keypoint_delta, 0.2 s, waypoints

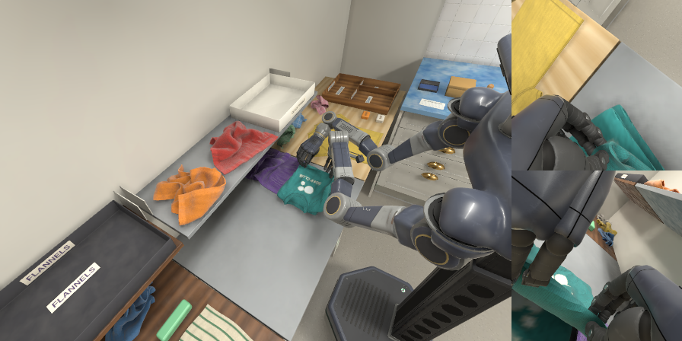R 174 861 875, -33 92 -20, -60 -37 -72, 2, tips 15 43 122, 21 60 125, 4 61 125, -13 56 122, -27 58 109. L 276 860 789, -33 92 -20, -59 -37 -72, 0, tips 17 -44 122, 20 -58 125, 4 -58 125, -13 -54 122, -27 -56 109. Base. Camera 978, -6 71 70, 100 8 0

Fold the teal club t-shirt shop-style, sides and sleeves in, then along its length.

R506509509496497491502499498t502512495i500489496m500495498r500500500l500500500 L506509508500499497499500496t501488495i500509497m500503499r500500500l500500500 B500500500
